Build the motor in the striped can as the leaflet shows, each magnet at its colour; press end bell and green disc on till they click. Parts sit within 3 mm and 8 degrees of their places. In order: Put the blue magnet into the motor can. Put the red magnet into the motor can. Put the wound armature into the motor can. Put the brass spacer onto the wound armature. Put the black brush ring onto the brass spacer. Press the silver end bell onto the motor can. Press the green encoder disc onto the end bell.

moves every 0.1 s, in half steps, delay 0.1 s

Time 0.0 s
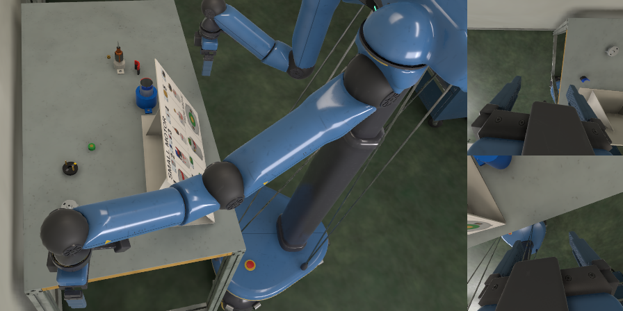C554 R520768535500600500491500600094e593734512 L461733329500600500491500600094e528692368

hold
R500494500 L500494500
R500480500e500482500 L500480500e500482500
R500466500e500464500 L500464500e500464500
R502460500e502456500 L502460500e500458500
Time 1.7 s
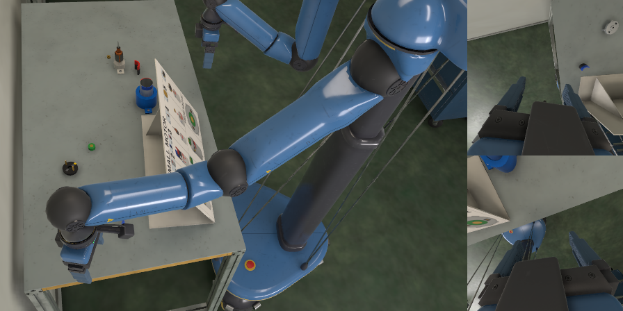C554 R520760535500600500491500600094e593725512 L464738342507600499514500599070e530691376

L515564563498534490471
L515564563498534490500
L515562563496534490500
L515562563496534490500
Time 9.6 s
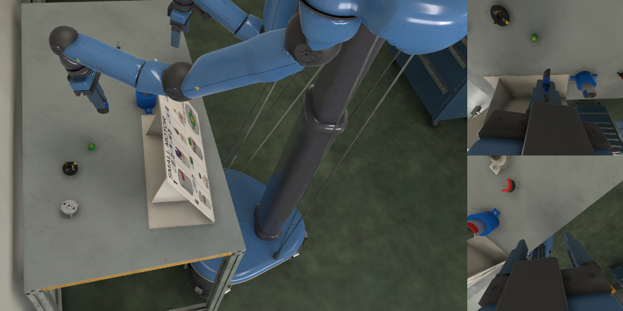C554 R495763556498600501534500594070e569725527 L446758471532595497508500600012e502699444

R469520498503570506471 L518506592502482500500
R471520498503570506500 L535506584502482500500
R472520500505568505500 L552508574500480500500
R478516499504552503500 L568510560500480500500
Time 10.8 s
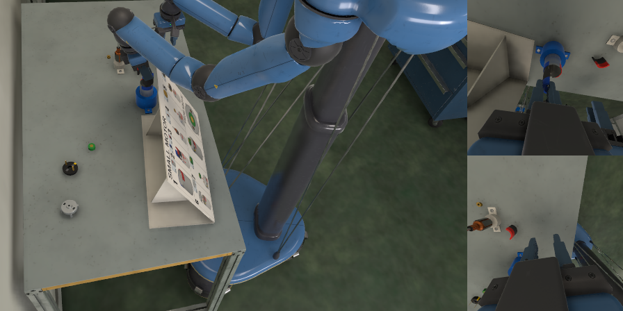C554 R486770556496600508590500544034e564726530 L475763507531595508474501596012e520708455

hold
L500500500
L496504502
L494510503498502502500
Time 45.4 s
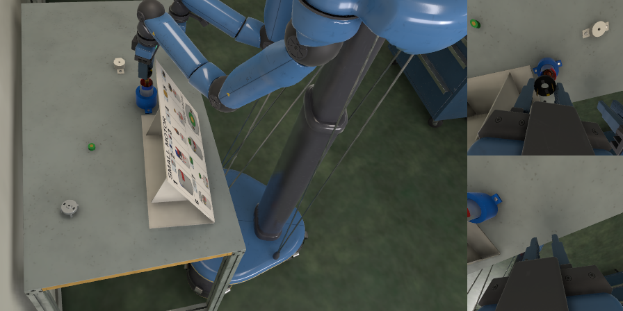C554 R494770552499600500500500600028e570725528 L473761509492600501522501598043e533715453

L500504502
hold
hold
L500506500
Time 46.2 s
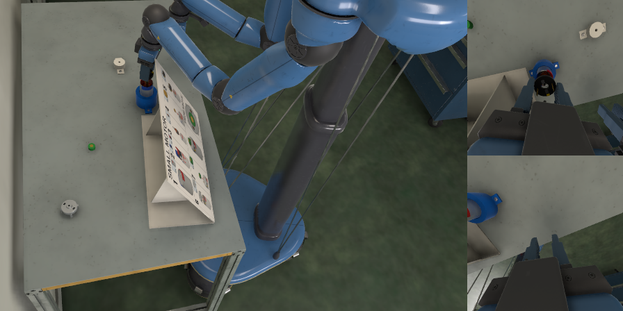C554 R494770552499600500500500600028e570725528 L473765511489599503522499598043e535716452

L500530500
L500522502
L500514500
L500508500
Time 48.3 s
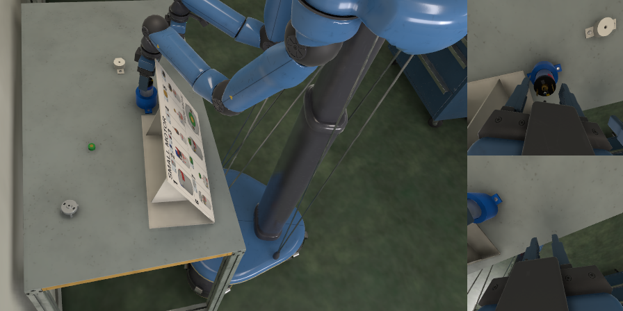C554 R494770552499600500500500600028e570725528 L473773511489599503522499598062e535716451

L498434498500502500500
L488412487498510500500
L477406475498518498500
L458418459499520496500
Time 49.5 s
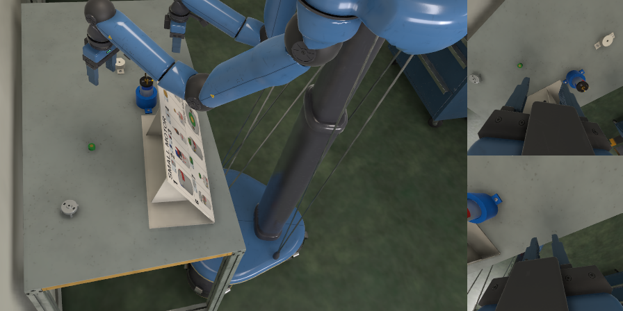C554 R494770552499600500500500600028e570725528 L442744481494600504553499585062e515708446

L442518409498520498500
L455524403498520498500
L469528399498522500500
L483530397498520500500
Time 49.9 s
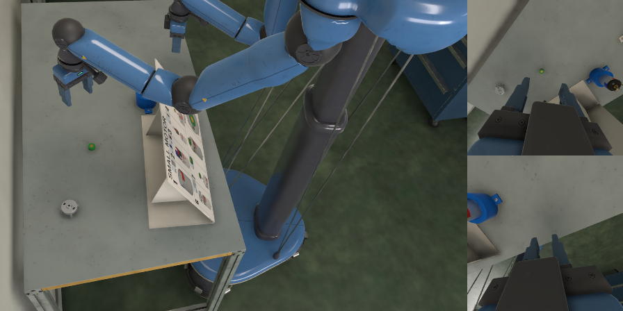C554 R494770552499600500500500600028e570725528 L429748461496600504566500575062e507705438

L495532398498520498500
L505536399498520498500
L511540398498518500500
L513544401498518500500
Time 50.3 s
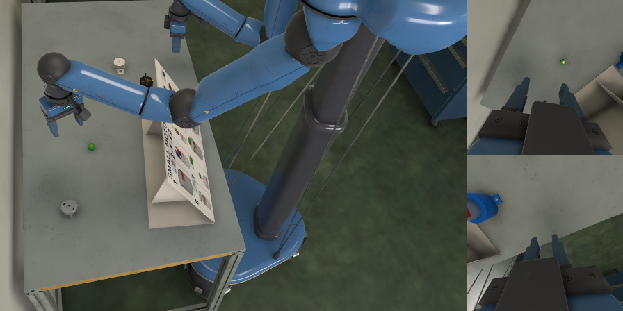C554 R494770552499600500500500600028e570725528 L428755438498600503577499564062e508707428

L516548403498520498500
L514556405498520498500
L510562410496518501500
L508572420496520501500
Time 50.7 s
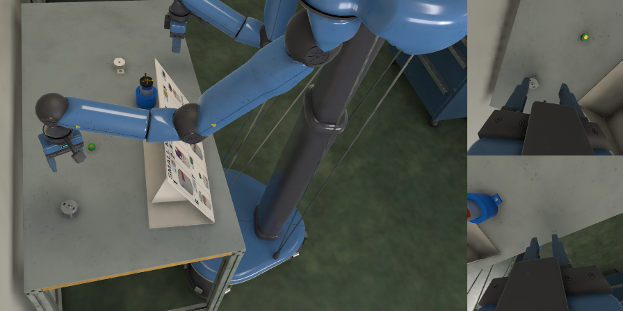C554 R494770552499600500500500600028e570725528 L431767416499600503585499552062e511709419

L506578435496520499500
L501564460498514500500
L498546482498510500500
L499524494
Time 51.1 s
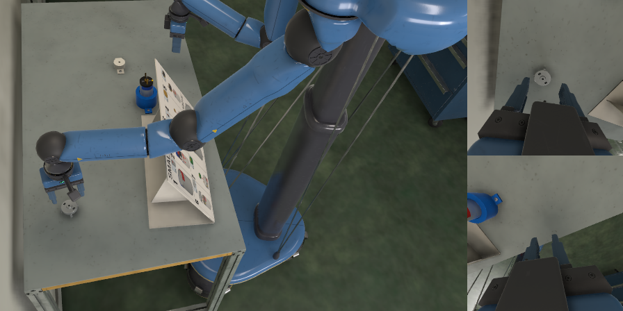C554 R494770552499600500500500600028e570725528 L432782402500600501592500540062e509707414

hold
hold
hold
L502512498
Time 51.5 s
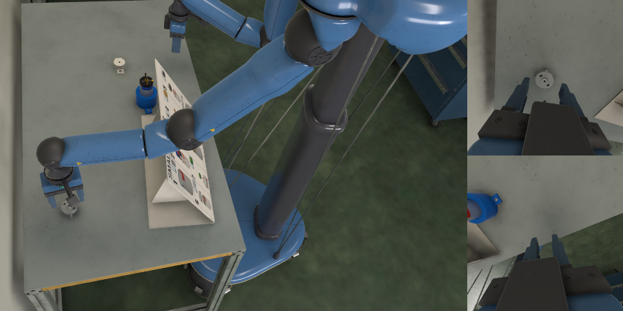C554 R494770552500600500500500600028e570725528 L432786401500600500593500538062e508707413

L501524496
L499526496
L500524498
L500520500
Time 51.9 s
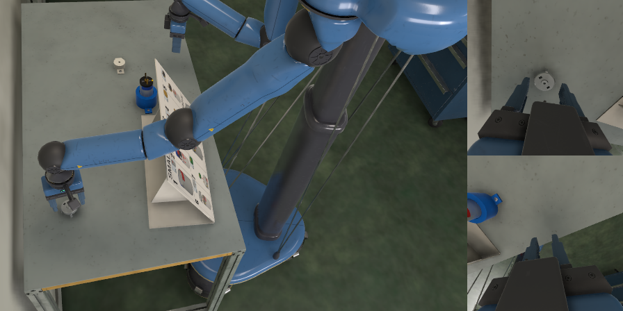C554 R494770552499600500500500600028e570725528 L432790401500600500593500538062e506705413

L500512500
hold
L500500502
L500500502500502500460
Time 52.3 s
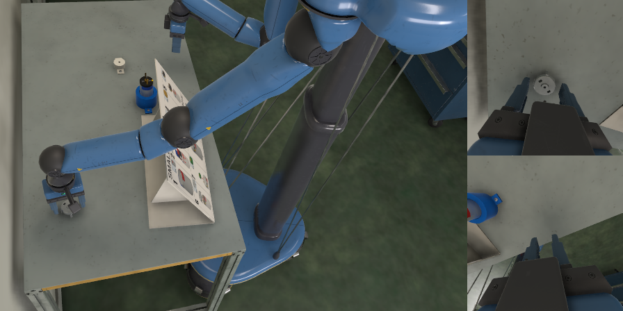C554 R494770552500600500500500600028e570725528 L432793401500600500593500538062e505704413

L500500500500502500460
L500500500500500500460
hold
hold
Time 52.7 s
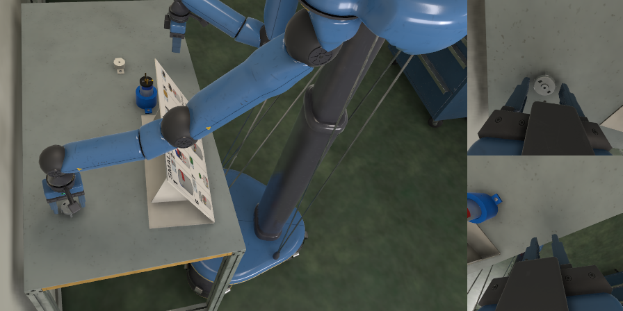C554 R494770552500600500500500600028e570725528 L432793401500600500593500537062e505704413

L500498500500500500460
L500498500500500500490
L500498500500500500490
L500500500500500500490
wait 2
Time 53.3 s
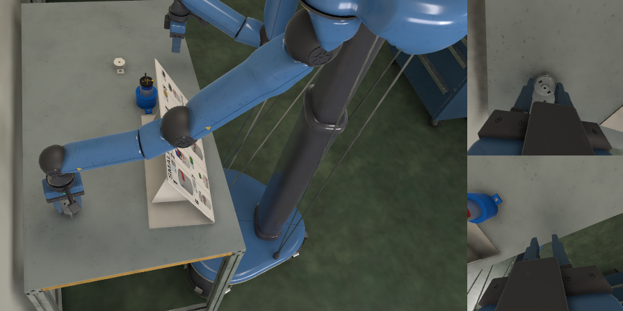C554 R494770552500600500500500600028e570725528 L432793401500600500593500537043e505704413

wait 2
L502472504500504500500
L502444512500508500500
L500428532500512500500
L499420555500516500500
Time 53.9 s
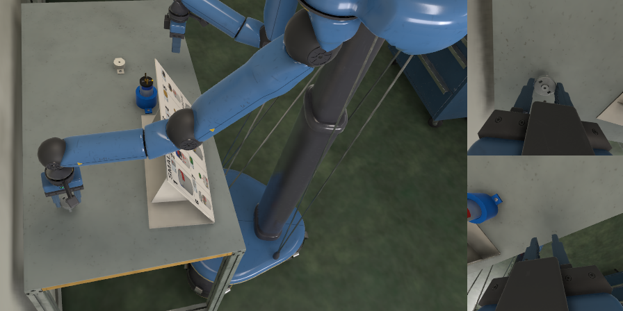C554 R494770552500600500500500600028e570725528 L432785403500600500594500533043e508707414

L494424575500518500500
L489434586500518500500
L486444591500518498500
L482450593502518498500
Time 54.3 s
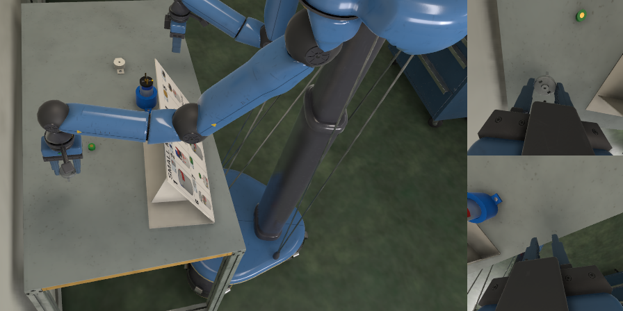C554 R494770552499600500500500600028e570725528 L430769420499600500598501520043e511709420

L482454595502516500500
L488458596500516500500
L495460600500518500500
L501462601502518500500
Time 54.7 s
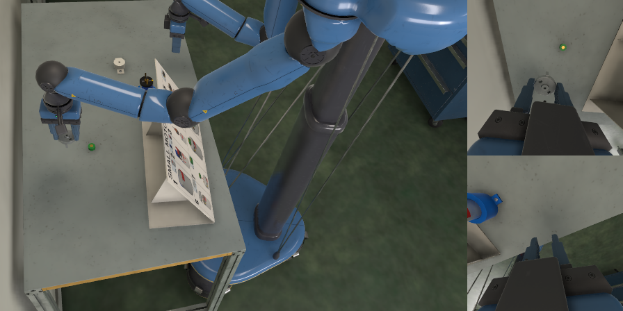C554 R494770552500600500500500600028e570725528 L427759441500600500600500507043e506705429

L513464599502518500500
L525468598500518500500
L538470592500518500500
L552474588500520500500
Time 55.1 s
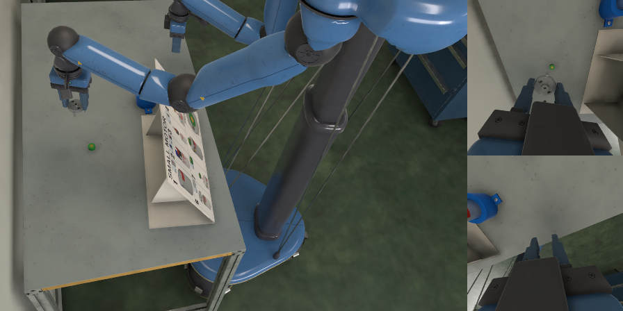C554 R494770552500600500500500600028e570725528 L430752463500600500600500493043e506703439

L563478583502520500500
L571482578502518500500
L574486573500516500500
L578490571500516500500
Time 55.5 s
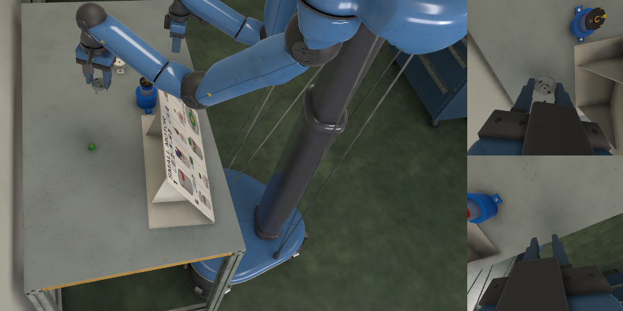C554 R494770552500600500500500600028e570725528 L445747481499600500598501479043e513707446

L580496570500518498500
L578502571500518498500
L576510573500516500500
L570520574502516500500
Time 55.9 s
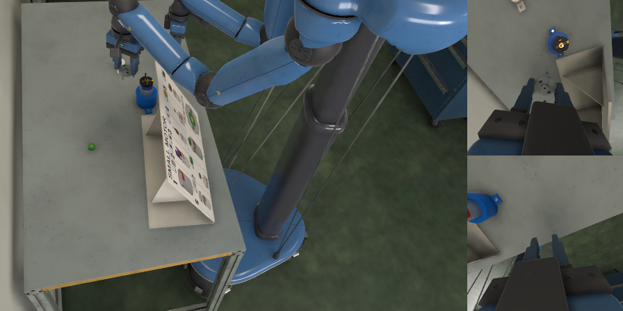C554 R494770552500600500500500600028e570725528 L462747497500600500594500466043e522711451

L554536561502516498500
L536548548500514500500
L520546530500512500500
L509534511502508500500
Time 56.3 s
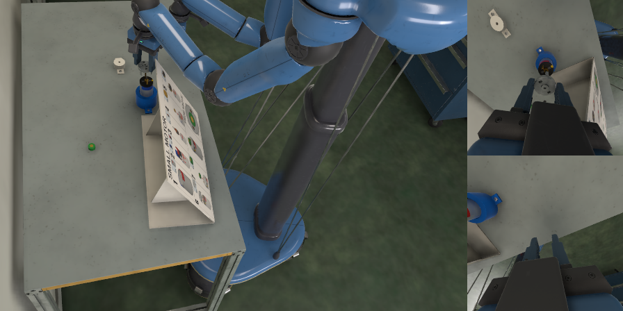C554 R494770552499600500500500600028e570725528 L473756510500600500589500455043e529712455

L502518502
hold
hold
hold
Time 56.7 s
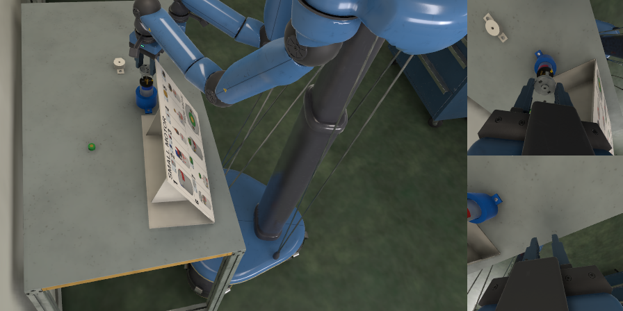C554 R494770552500600500500500600028e570725528 L473759511500600501588500453043e530713455

L500506500
L500516500498500500500
L500520500
L498518500
L498518498500498498500
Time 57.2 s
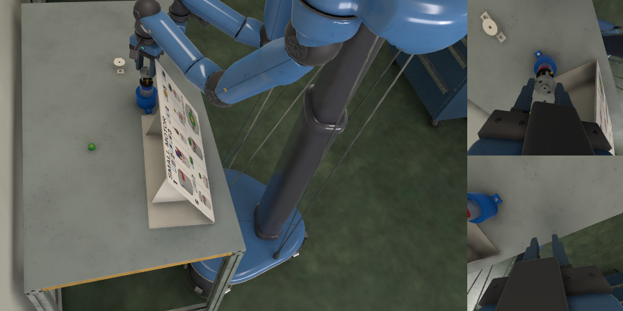C554 R494770552500600500500500600028e570725528 L473762511500600500588500453043e530713455

L500514498
L500510500500500500500
L502506500
L502502500
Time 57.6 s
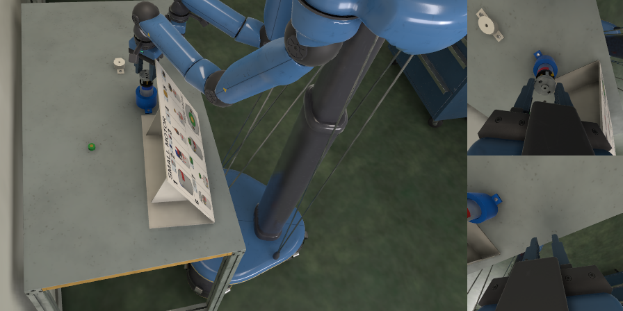C554 R494770552500600500500500600028e570725528 L473765511501600500589499454043e529712455

L500500500
hold
hold
L500502500
L500506500
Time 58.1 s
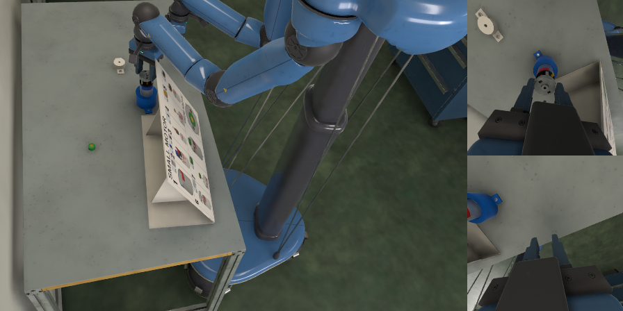C554 R494770552500600500500500600028e570725528 L473766511500600500589499454043e530713455

L500510500
L500510498
hold
hold
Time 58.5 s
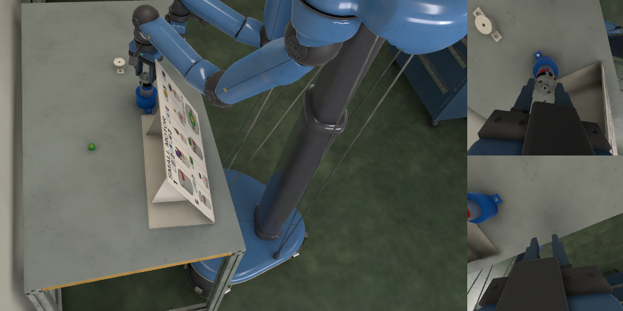C554 R494770552499600500500500600028e570725528 L473768511501600500589499454043e530713455

hold
L500506500
L502514500
L502520500
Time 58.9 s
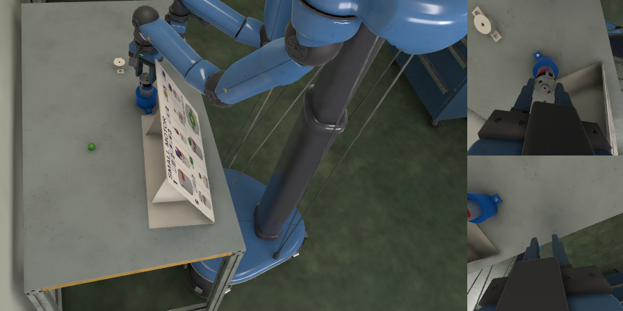C554 R494770552499600500500500600028e570725528 L473769511501600500589499454043e530713455

L500522500
L500524500
L500532498
L500530498
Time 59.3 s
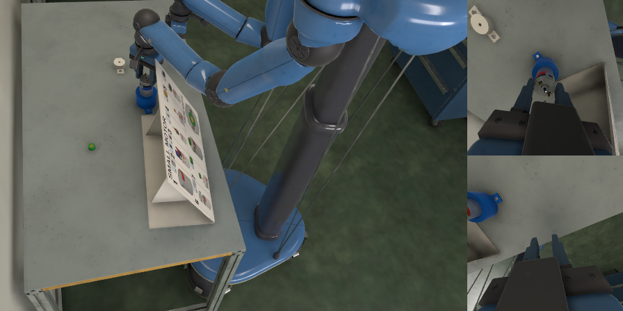C554 R495770552499600500499500600028e570725528 L473771511500600500589500454043e529712455

L500528498
L500518498
L500506498
L500492498
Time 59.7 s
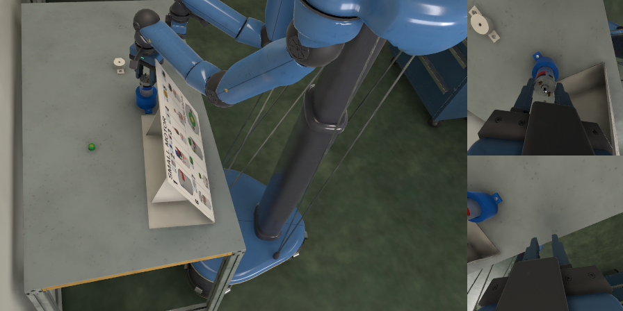C554 R495770552499600500500500600028e570725528 L473771511500600500589500454043e530713455

L500482498
L500480500
L500486500
hold
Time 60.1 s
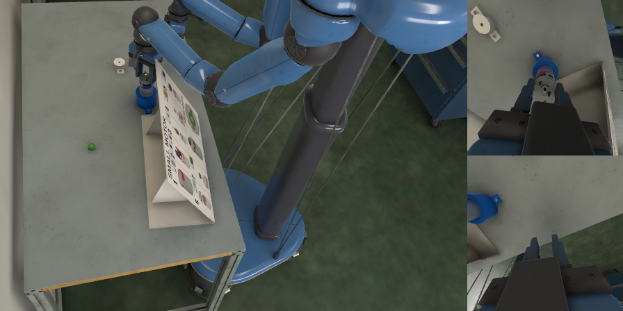C554 R494770552500600500500500600028e569725528 L473769511501600499589499454043e530713455

hold
hold
L500508500
L500514500500500500517
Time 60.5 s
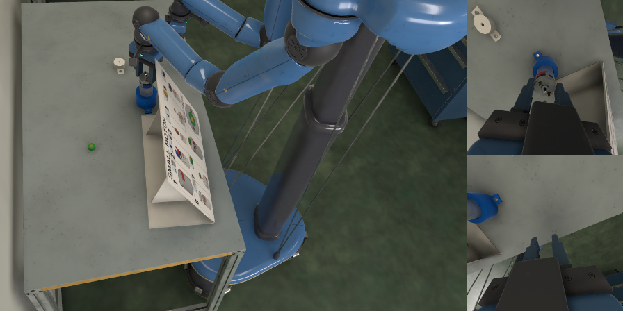C554 R494770552500600500500500600028e570725528 L473769511501600500589499454043e530713455

L502510500
hold
hold
hold
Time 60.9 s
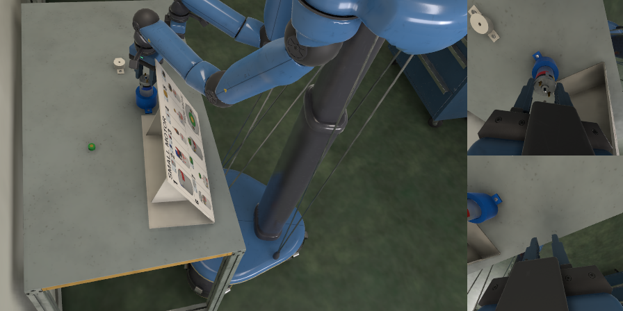C554 R494770552499600500500500600028e570725528 L473771511500600500589499454047e530713455

hold
hold
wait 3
L500494500
L500468500500496500500
